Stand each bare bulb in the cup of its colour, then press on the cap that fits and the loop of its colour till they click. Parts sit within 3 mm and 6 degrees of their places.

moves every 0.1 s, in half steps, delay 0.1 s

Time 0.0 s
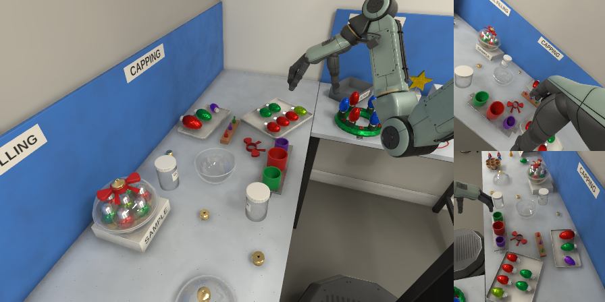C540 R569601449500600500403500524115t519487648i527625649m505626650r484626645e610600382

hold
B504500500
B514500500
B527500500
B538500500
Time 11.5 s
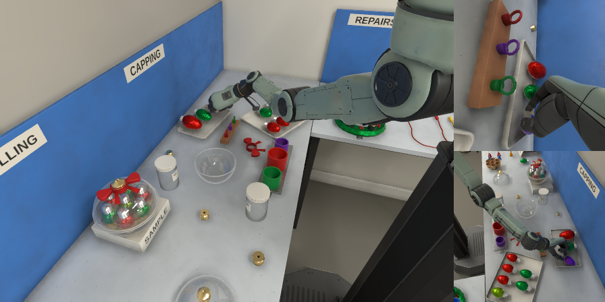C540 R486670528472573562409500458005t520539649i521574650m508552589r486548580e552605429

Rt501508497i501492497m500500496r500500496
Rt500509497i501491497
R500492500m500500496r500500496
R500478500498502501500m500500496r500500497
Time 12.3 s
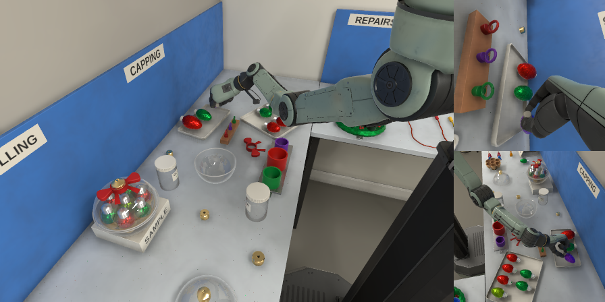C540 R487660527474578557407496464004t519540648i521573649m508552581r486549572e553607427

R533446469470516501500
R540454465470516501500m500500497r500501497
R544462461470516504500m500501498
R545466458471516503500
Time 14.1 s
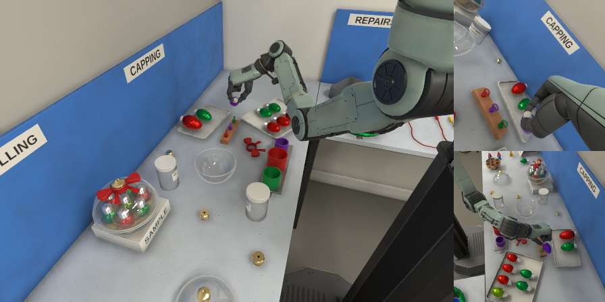C540 R508643507482596520402482495005t519540648i521573649m508554576r486551568e563617421

Re501480495
Re501476495
Re501474495
Re501472495
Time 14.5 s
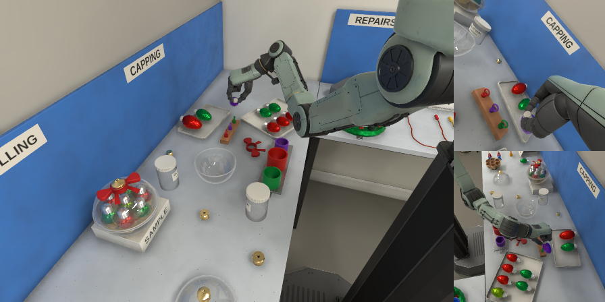C540 R508643506482596520402482495005t519540648i521573649m508554576r486551568e563612420

Re501468495
Re501466495
Re501464495
Re501462495
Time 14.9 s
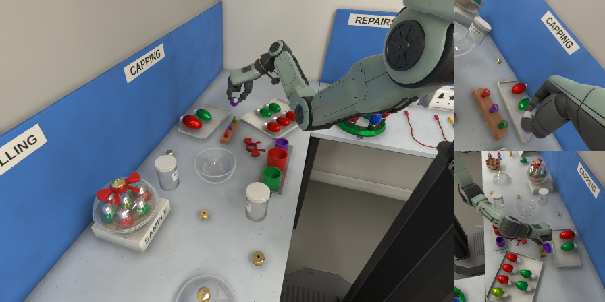C540 R508643506482596520402482495005t519540648i521573649m508554576r486551568e563605418

Re501460497
R500500500e501460497
Re502462499
Re500464500
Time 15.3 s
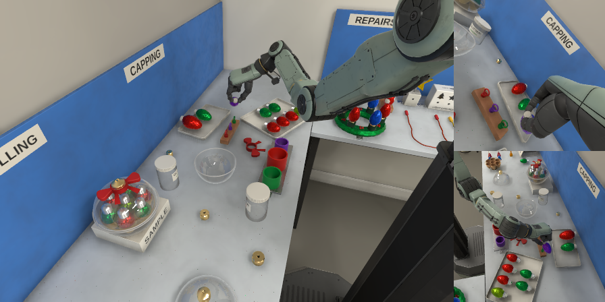C540 R508644506482596520402482495005t519540648i521573649m508554576r486551568e564596417

Re500464500
Re500466500
Re501468502
R500498500e499472503
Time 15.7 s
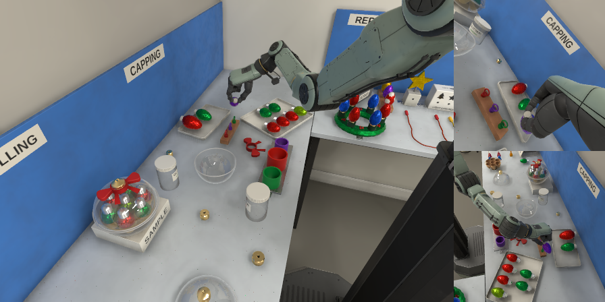C540 R508644506482596520402482495005t519540648i521573649m508554576r486551568e564588417

Rt502509498e499478503
R500498500e501482502
Re501488502
hold
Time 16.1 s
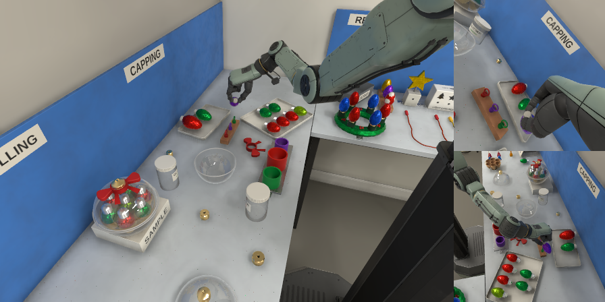C540 R508644506482596520402482495004t520540648i521573649m508554576r486551568e564582418

hold
hold
R512492489493504500500
R525488479487508501500
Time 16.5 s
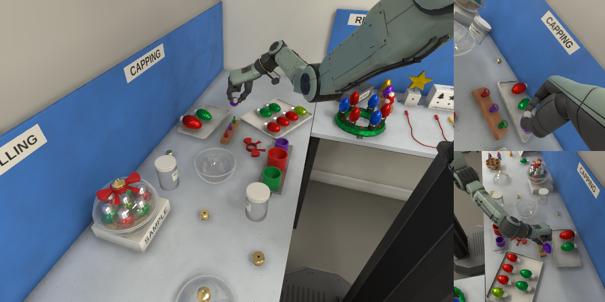C540 R508643506482596519402482495004t520540648i521573649m508554576r486551568e564582418

R536488470482510501500
R541490463478512501500
R547490457473514502500
R553492451469516502500
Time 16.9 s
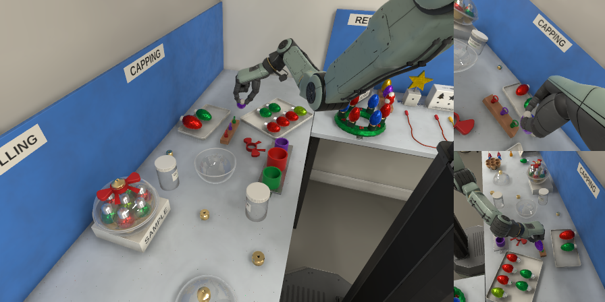C540 R516641498482598506402482507004t520540648i521573649m508554576r486551568e567586414

R556492449467516503500
R556494449467516503500
R556498449469518502500
R556500449469516502500
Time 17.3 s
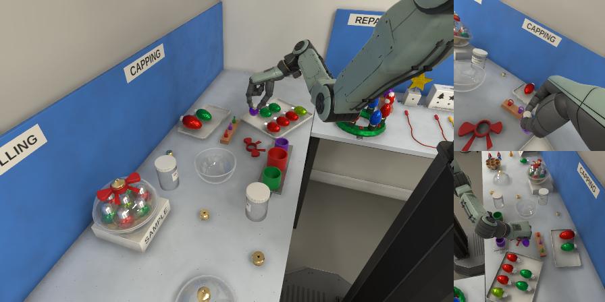C540 R528639486479597485404483524004t520540648i521573649m508554576r486551568e573592408

R556502449469516502500
R556504449467516503500
R558506448467516503500
R557508451469516502500
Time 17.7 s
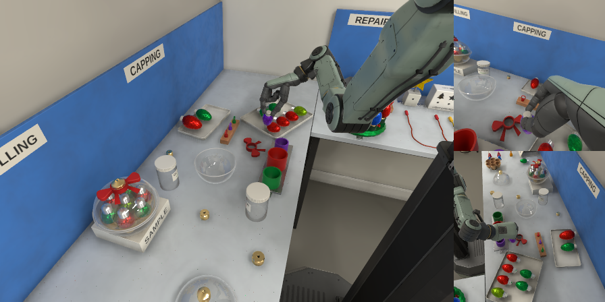C540 R541640474474590466409489540004t520540648i521573649m508554576r486551568e579596401

R552514454470516501500
R547516457472514500500
R533518469479510500500
R518516483487506501500
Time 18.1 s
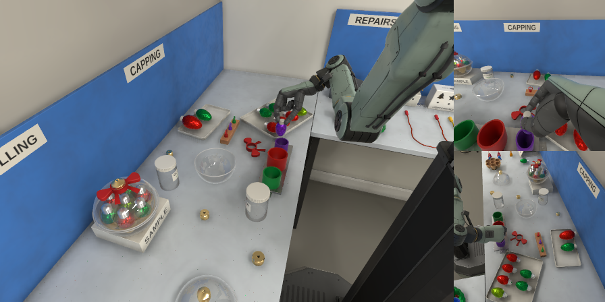C540 R552642463468581451414498552004t520540648i521573649m508554576r486551568e584599395

R508510493
R502504499497500499500
R500500500
hold
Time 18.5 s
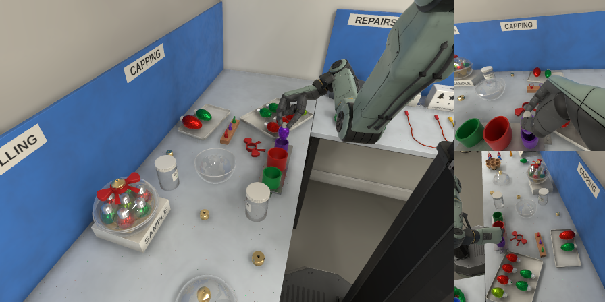C540 R554644462467579448415500553004t520540648i521573649m508554576r486551568e585599395

hold
R499514498502500499500
R497532499503500501500
R497546499503500501500
R500550500
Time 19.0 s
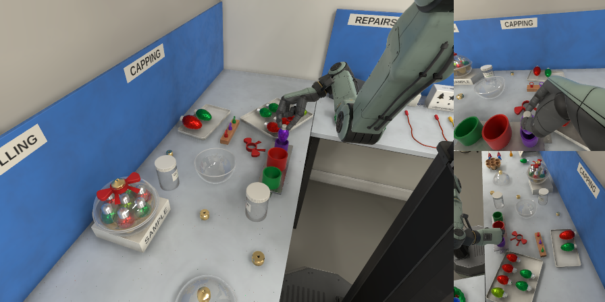C540 R553648462467579448415500553004t520540648i521573649m508554576r486551568e585599394

R500540500
R500526500
R500512500
hold
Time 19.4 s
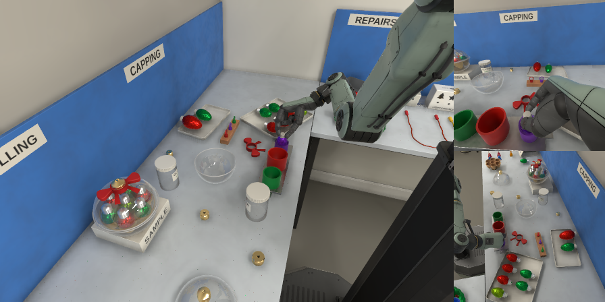C540 R553656462467579449415499553004t520540648i521573649m508554576r486551568e585599395

hold
R500500500
hold
hold
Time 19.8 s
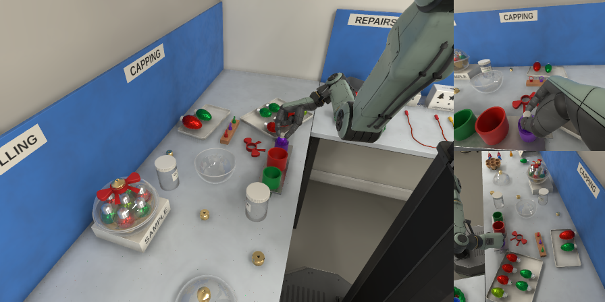C540 R553656462467580449415499553004t520540648i521573649m508554576r486551568e585599395

hold
R500500500
hold
hold
hold
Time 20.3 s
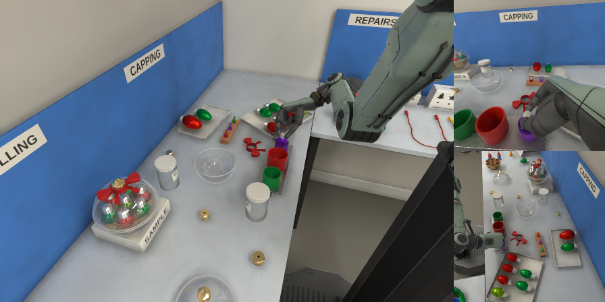C540 R553656462467580449415499553004t520540648i521573649m508554576r486551568e585599395

Rt500508498
Rt500504499i501496499
Rt501500500i500501500
Rt500499500
hold
Rt500499500i500501500
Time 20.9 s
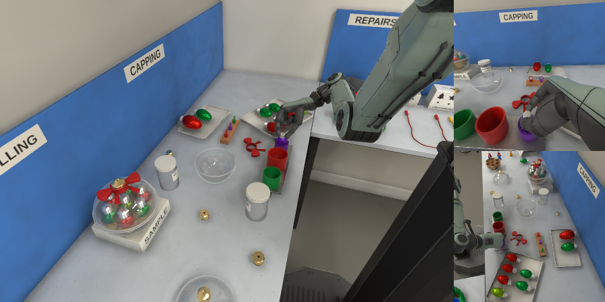C540 R553656462467580449415499553006t520539648i521575650m508554576r486551568e585599395

Rt500498500
Rt500493500i499506500m500500501r500499501
Ri499506500m500497504r500498506
Rt499495500m500499509r500497508
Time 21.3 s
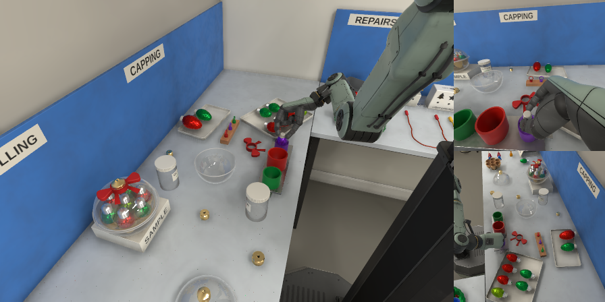C540 R553656462467580449415499553012t520535648i521578650m508554577r486551568e585599395

Rm499501508r500498508
R499490498m500501507r500499506
R499474498t500499500m500500505r500500504
R490462506500506500500m500499504
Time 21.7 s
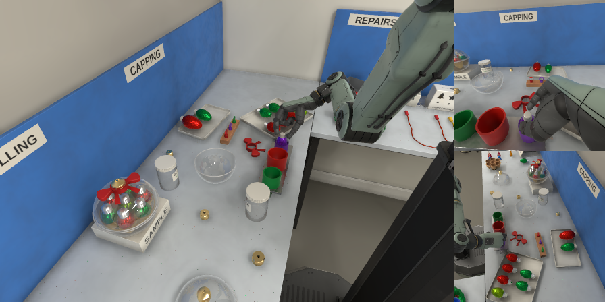C540 R553655462467580449415499553017t519531648i520582650m508553586r486548578e585599395

R472458519501518497500t500498500i500501500
R452466532501528497500t500496500i499503500r500500501
R438480540501532497500i499503500
R431490544500534496500
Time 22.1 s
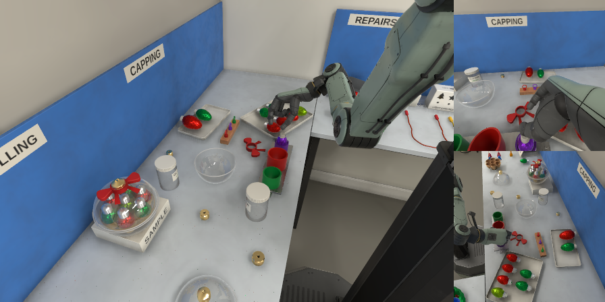C540 R545647467461581455425501566020t519529648i520583650m508552589r486548579e583601392

R430498547501536495500
R430500547502536496500
R430500547502536496500
R429502545502536496500
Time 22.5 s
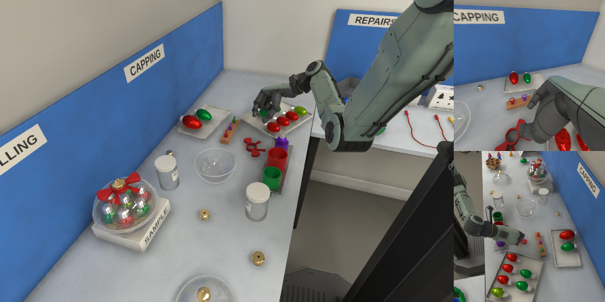C540 R529646478454582466444503583022t519527648i520585650m508552589r486548580e577602389

R429504545502536496500
R429506545502536496500
R430506547504536495500
R430508547503536494500
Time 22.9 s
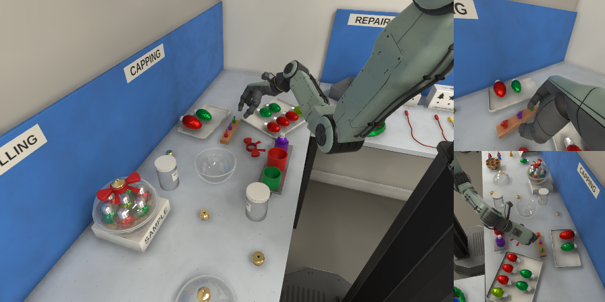C540 R513647489450584480469504595022t519527648i520585650m508552589r486548580e571602388

R429508545503536494500
R433508543502534496500
R440510537502530496500
R452508532502526496500
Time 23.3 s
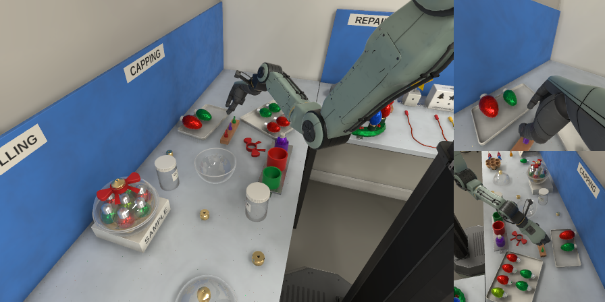C540 R498649499449586493494504600022t519527648i520585650m508552589r486548580e562600391

R461508525502520496500
R477504516503512498500
R491502505502506499500
hold
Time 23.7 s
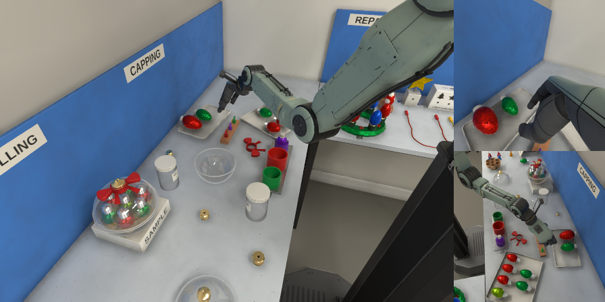C540 R491650504450587501506503600022t519527648i520585650m508552589r486548580e556597395

hold
hold
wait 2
R500498500e500512500
Re500520500
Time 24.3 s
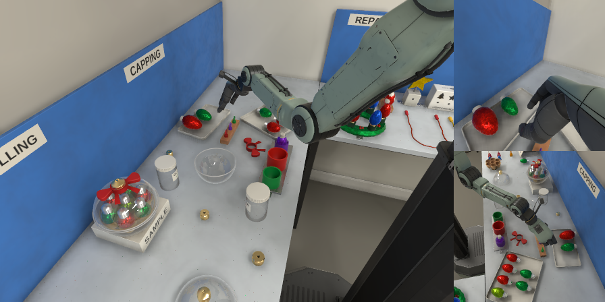C540 R491650504451587501507503600022t519527648i520585650m508552589r486548580e556597394

Re500524500
Re500524500
Re500528500
Re499532503
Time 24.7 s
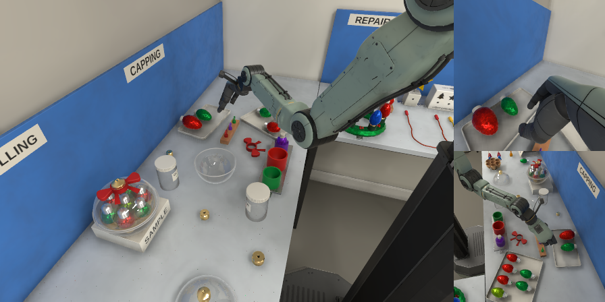C540 R491650504451587501507503600022t519527648i520585650m508552589r486548580e556602394

Re499536503
Re499538503
Re499538505
R500498500e499536505
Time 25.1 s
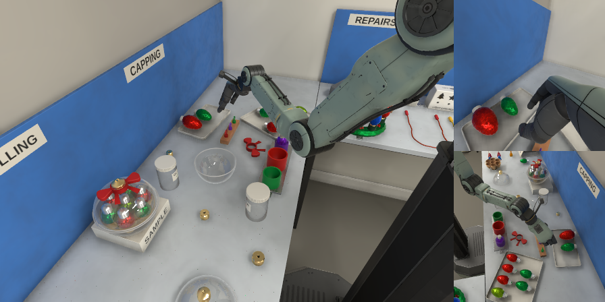C540 R491650504451587501507502600022t519527648i520585650m508552589r486548580e556610395

Re497536506
Re497536506
Re498536508
Re496534509
